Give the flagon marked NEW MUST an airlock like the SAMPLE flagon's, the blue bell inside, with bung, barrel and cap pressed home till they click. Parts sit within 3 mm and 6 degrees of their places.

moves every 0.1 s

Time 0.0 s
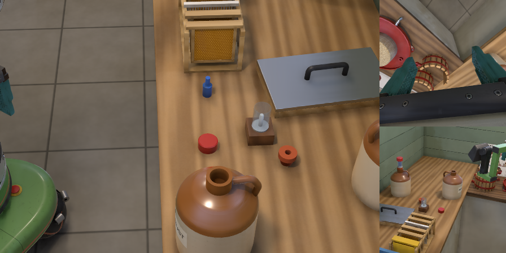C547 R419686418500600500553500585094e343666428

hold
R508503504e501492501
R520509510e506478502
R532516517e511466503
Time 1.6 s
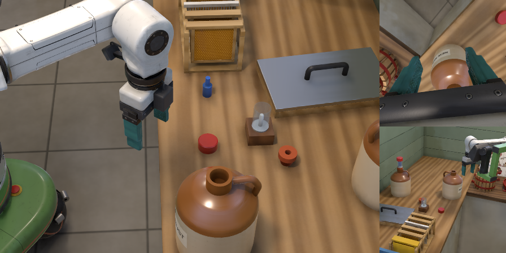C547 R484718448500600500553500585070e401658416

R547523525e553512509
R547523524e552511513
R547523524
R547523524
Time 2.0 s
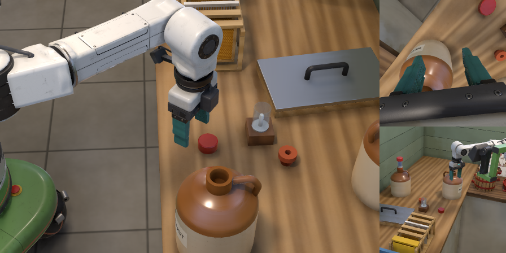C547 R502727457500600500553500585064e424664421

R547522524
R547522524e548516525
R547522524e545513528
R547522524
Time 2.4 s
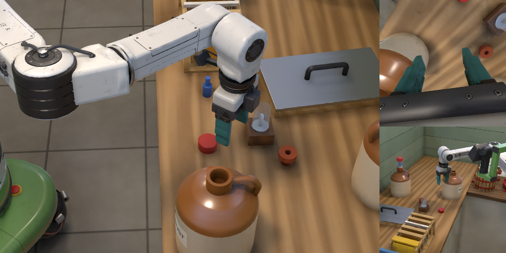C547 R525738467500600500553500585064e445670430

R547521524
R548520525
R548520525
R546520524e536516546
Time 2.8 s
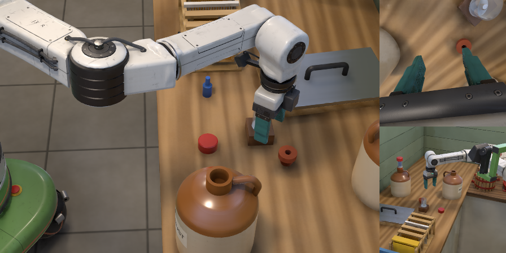C547 R545746477500600500553500585064e463679446

R543521522
R531523516
R515527508
R505521501
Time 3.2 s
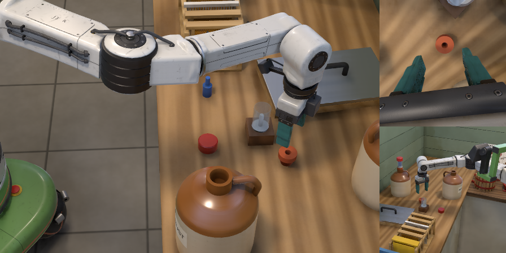C547 R556757482500600500553500585064e473686461

hold
R500502500
hold
hold
R500504501
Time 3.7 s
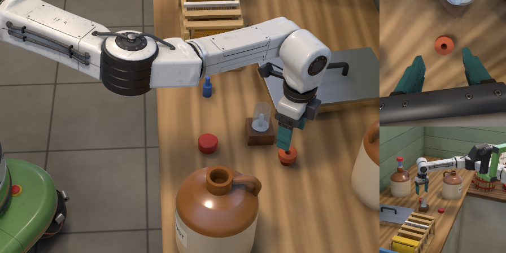C547 R556758482500600500553500585064e473688462

R501513501e503503505
R501521501e503509506
R501524501e502514506
R500524501e501515505
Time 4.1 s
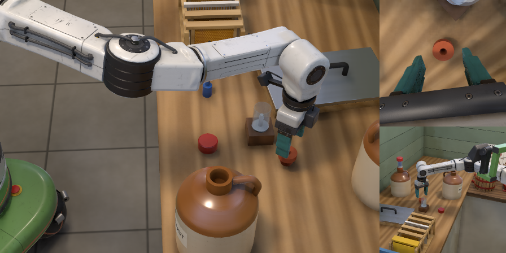C547 R557766483500600500553500585064e474691464

R501521501500500500485e500512506
R500517500
R500513500
R500507500
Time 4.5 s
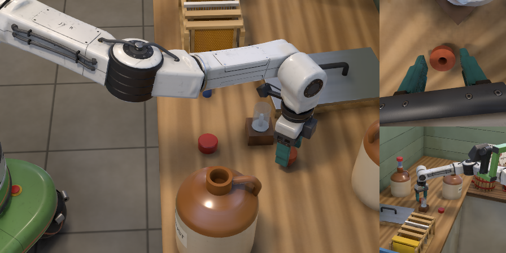C547 R557774483500600500553500585051e475696466

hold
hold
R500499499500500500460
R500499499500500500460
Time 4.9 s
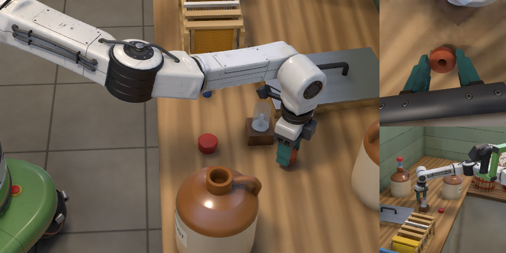C547 R557774483500600500553500585045e475696466

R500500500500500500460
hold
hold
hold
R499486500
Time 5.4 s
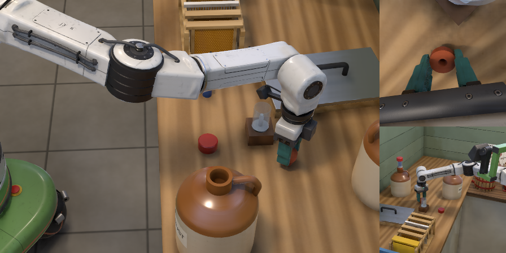C547 R557774483500600500553500585040e475696466

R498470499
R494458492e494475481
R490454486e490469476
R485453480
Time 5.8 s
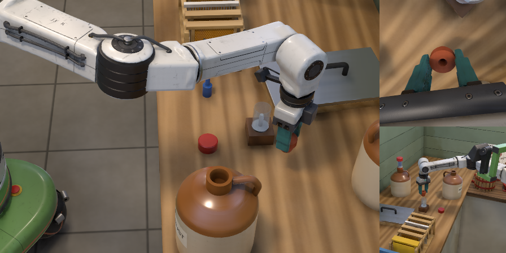C547 R555759480500600500553500585041e472687459

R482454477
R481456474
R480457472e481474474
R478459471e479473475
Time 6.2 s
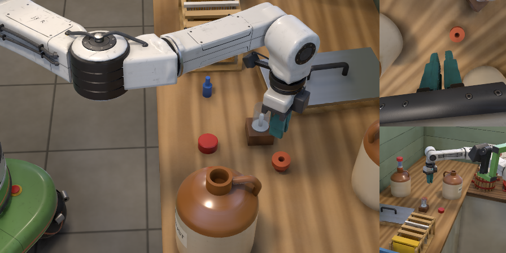C547 R545738468500600500553500585007e463676447

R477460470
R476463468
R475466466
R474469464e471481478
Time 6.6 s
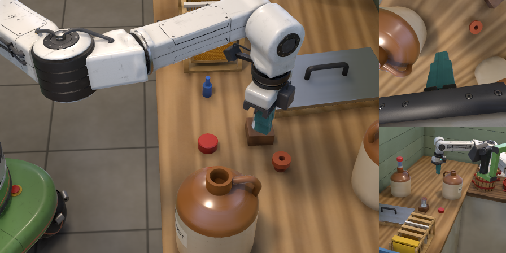C547 R534723454500600500553500585000e452667436

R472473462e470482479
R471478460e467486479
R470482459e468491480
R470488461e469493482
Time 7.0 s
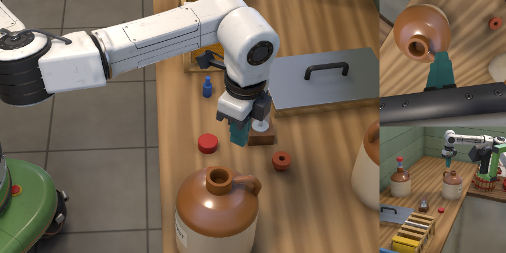C547 R521714438500600500553500585000e438661428

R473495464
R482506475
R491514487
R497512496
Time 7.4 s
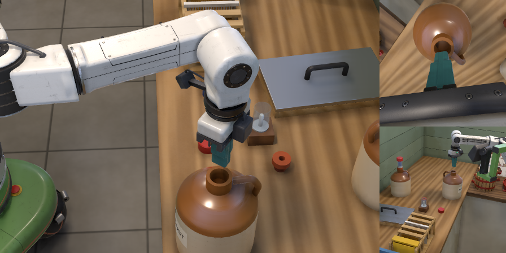C547 R514717429500600500553500585000e429662423

hold
hold
hold
R508499511
R516499522
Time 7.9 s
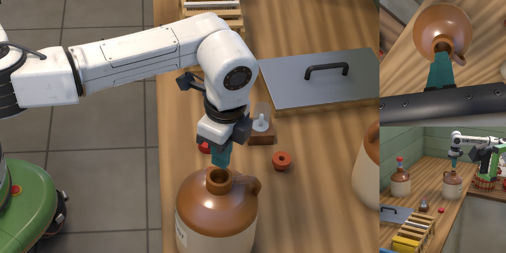C547 R515717429500600500553500585000e430663423

R523501533e527498515
R527504538e531499519
R530509541e533505521
R529515540500500500540e532509522
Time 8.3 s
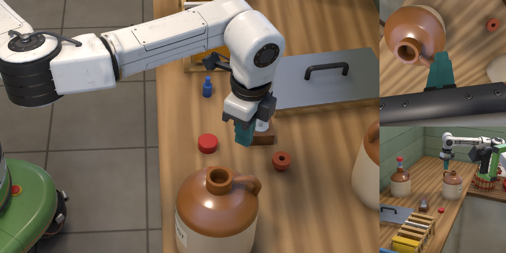C547 R527719445500600500553500585000e443663430

R528519539500500500540e531511523
R527522538500500499540e530513523
R525527536500500499540
R523531533500500500540
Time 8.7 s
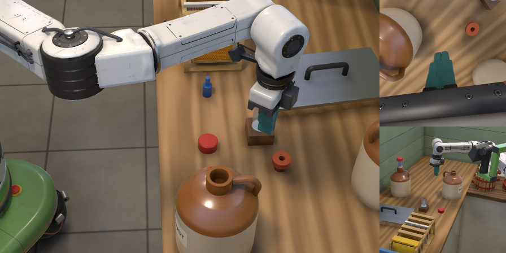C547 R538727459500600500553500585000e456669440

R522535530500500500540
R520537528500500499540
R517541525500500499540e518521522
R516543522500500499533
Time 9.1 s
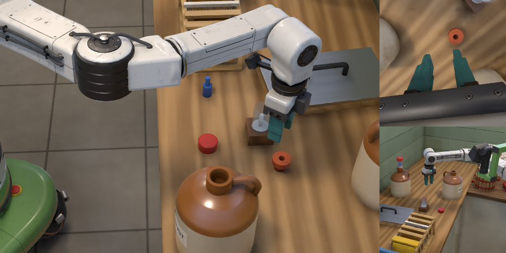C547 R549745473499600501553500585040e466679450

R513542517
R509541513
R505535507
R502526503
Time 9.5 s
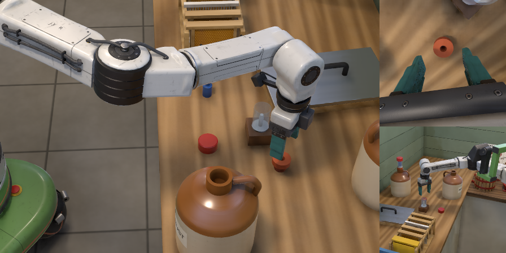C547 R553762478500600500553500585064e471690457

R500514501e502505503
R500505500
hold
hold
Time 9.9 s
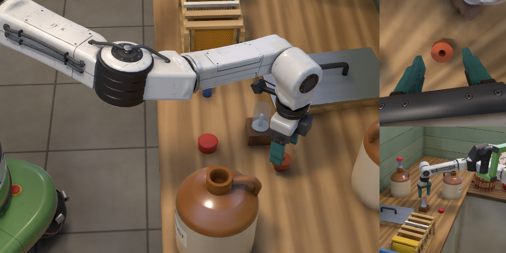C547 R553766478500600500553500585064e471691458

hold
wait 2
R500498500
hold
hold
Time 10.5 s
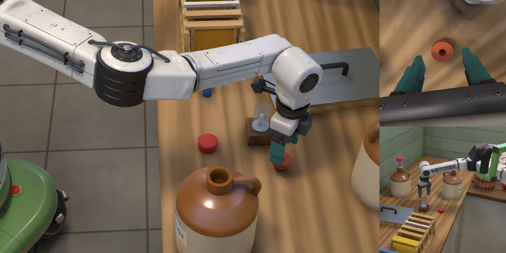C547 R553766478500600500553500585064e471691458

hold
R499510500
R499519500500500500485
R499521500
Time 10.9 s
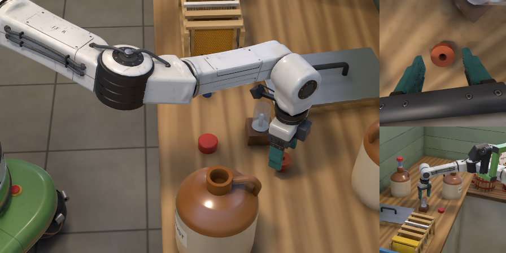C547 R553771478500600500553500585064e471693458

R500515500
R500508500
hold
hold
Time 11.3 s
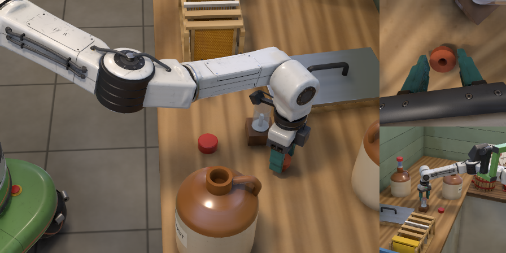C547 R553774478500600500553500585049e471696459

R500499500500500500460
R500499500500500500460
R499500500500500500460
R499500501500500500490
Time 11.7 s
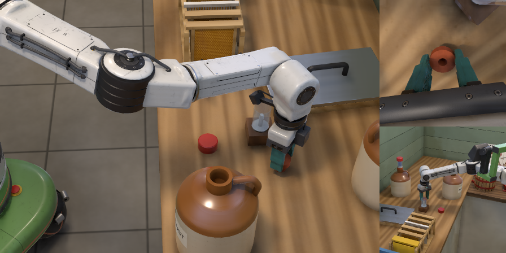C547 R553774478500600500553500585040e471696459

R500500500500500500490
R500499500500500500490
hold
hold
R500500500
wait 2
R500485500
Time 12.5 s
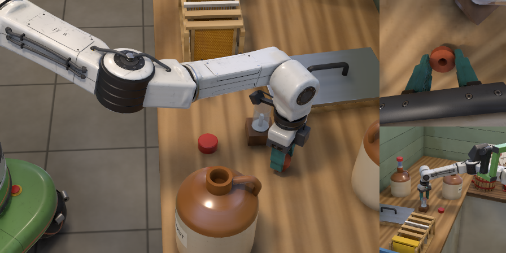C547 R553774478500600500553500585040e471696459

R499469499e498480492
R495456494e496473486
R491451489e491472481
R487449484e488471478
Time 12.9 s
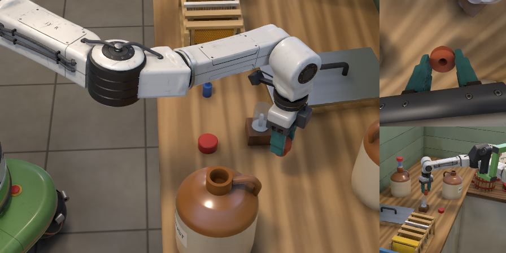C547 R550755475501600500553500585040e468686453

R485451481e485470478
R483452478500500501500e484471479
R481454475e480474478
R478456472e478476477
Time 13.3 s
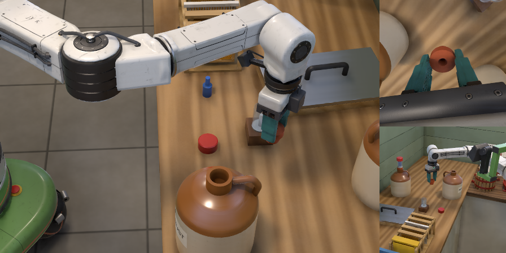C547 R542735465500600500553500585040e461674444

R476460470e475476477
R475464467e472478477
R473467464e470481477
R471473462e468485477
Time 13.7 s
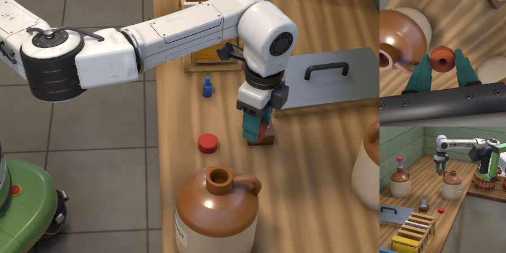C547 R531720451500600500553500585040e448665434

R469477461e467487478
R468482459e465490479
R467486458e465494480
R469491459e466497482
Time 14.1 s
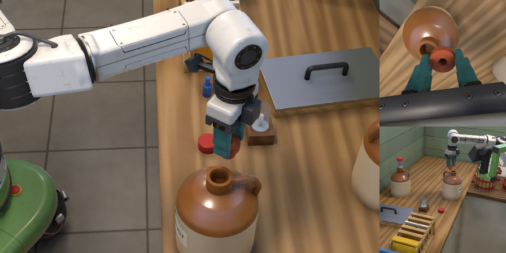C547 R517713434500600500553500585040e433660425

R472496463e470499485
R480507474e480502490
R490514487
R497512496
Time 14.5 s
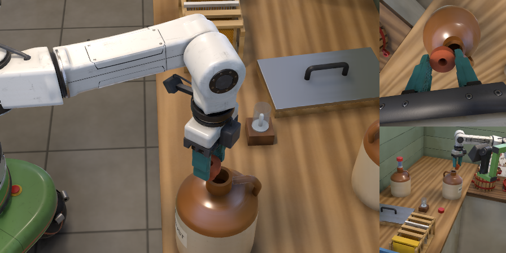C547 R509716425500600500553500585040e424661421

R499504499
hold
hold
R506499505
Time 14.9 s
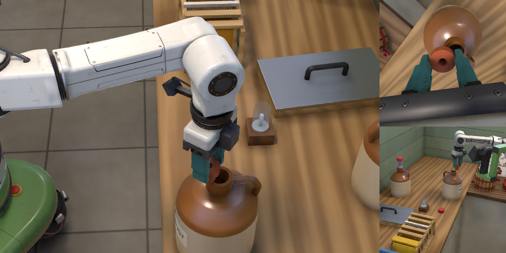C547 R509717425500600500553500585040e423662421

R512499509
R513499510
R510499508
R506499504500500499500
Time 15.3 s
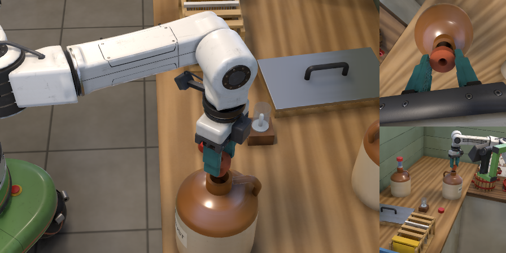C547 R514716429500600500553500585040e428662423

hold
hold
hold
R500504501
R500508500
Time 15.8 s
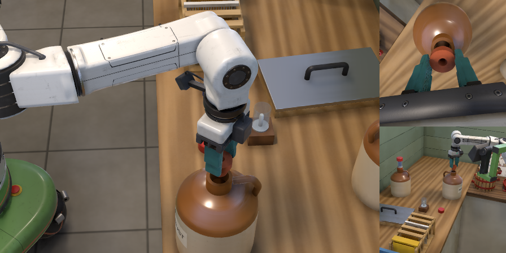C547 R515717429501600500553500585040e429663423

R500509500
R500509500
R500509500
R500510500
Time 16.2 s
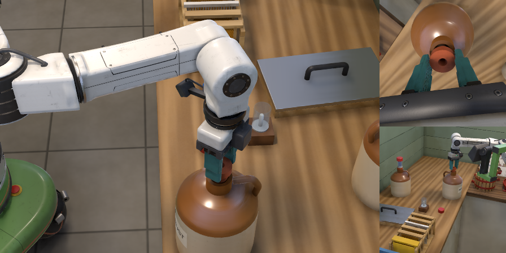C547 R515721429500600500553500585040e429665422

R500510500
R500509500e501501500
R500508500
R500506500
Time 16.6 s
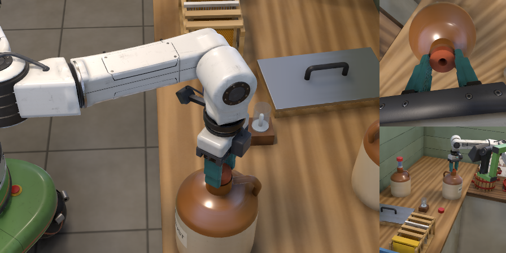C547 R515725429500600500553500585040e429667422

R500507500
R500508500
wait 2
R500503500
R500499500
hold
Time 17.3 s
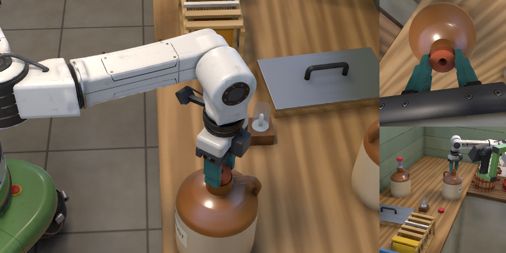C547 R515725429500600500553500585040e429667422

hold
R500498500500500500516
hold
hold
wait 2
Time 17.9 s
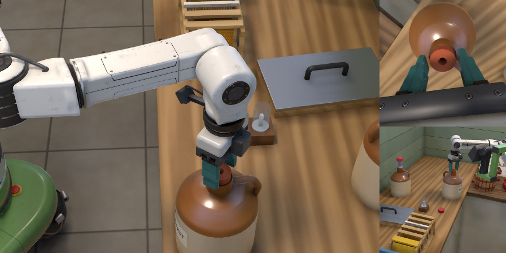C547 R515725429500600500553500585052e429667422

hold
hold
hold
R500486501
R501472504
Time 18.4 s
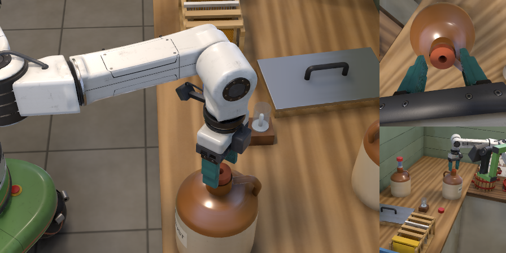C547 R515723429500600500553500585056e429666422

R506474520e509484508
R511487538e516489511
R515497549e523494514
R516504552500500500506e525499515
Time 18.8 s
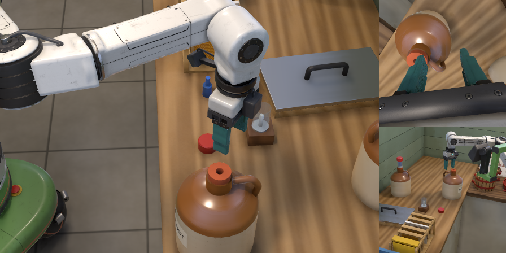C547 R520716445500600500553500585056e435661426

R516510552e526503516
R516513552e527504518
R516517551
R515519550
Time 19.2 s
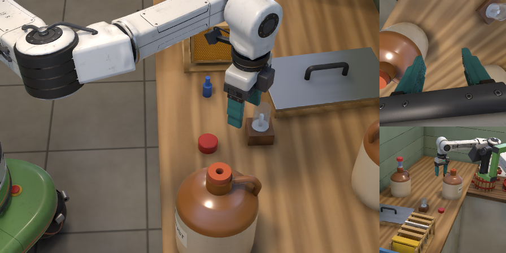C547 R528722467500600500553500585062e447663433

R515523549
R514525548e528512524
R514528546e528513526
R514529544500500500500e525516526
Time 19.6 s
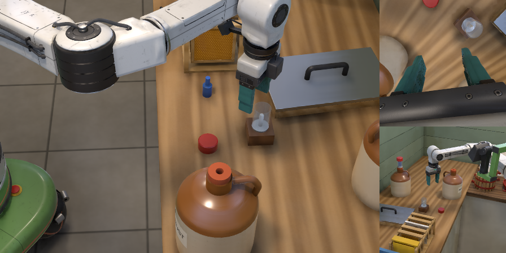C547 R535734487500600500553500585062e459668443

R512533540e523520525
R510534533e517519521
R505532520
R502527508
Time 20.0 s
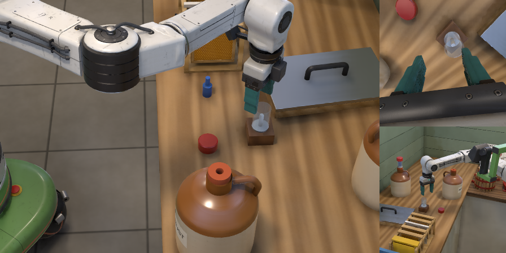C547 R539748498499600500553501585062e467677452

R500515501
R500505500
hold
hold
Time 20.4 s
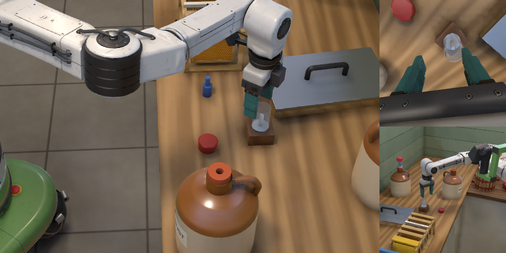C547 R539751498500600500553500585062e468679452

R505501507
R509504512
R509512512
R505519506
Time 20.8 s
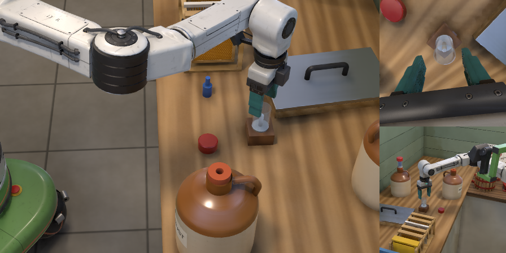C547 R542754502500600500553500585062e470681456

R502521503e504510506
R501519501500500500485
R500514500
R499511500
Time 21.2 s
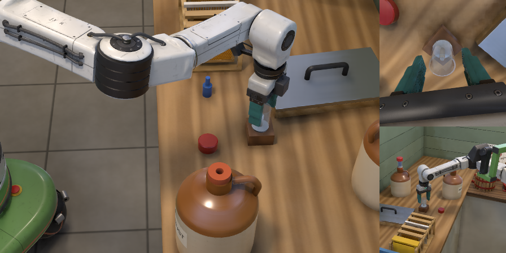C547 R543762503499600500553500585062e471686458

R499505500
hold
hold
R500499500500500500460
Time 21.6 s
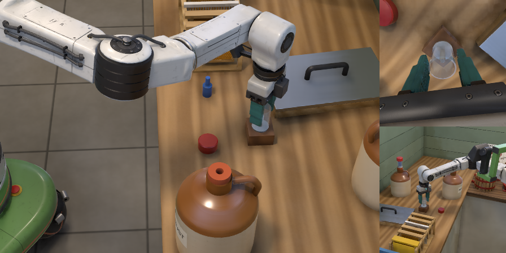C547 R543763503500600500553500585043e471687458

R500499500500500500460
R500500500500500500461
hold
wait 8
R500488500
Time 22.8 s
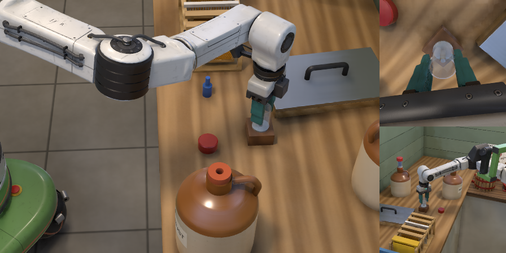C547 R543762503499600500553500585038e471687458

R500474500
R499458498
R497450495e495470493
R493449484e489466486
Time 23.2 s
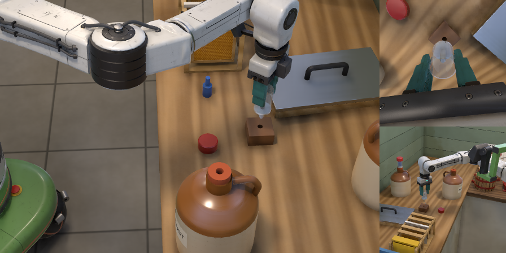C547 R542744501500600500553500585038e470678456

R489454472500500500500e484471479
R487458465e479475475
R486459463
R484461461
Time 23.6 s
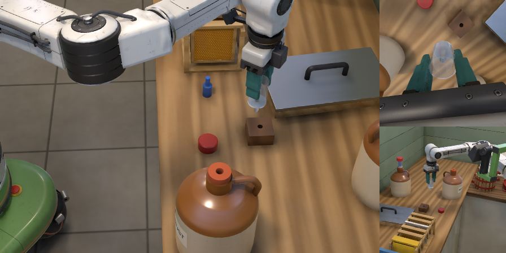C547 R536728488500600500553500585038e461667446

R484462459
R483465458e474480479
R483467457e473481480
R482471455e473485481
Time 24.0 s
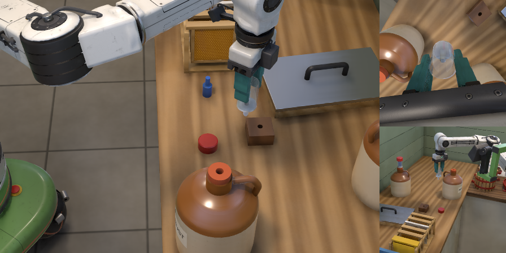C547 R529713471500600500553500585038e449659437

R482473454e472487482
R481476452e473490483
R480480450e472493483
R480484449e473495484
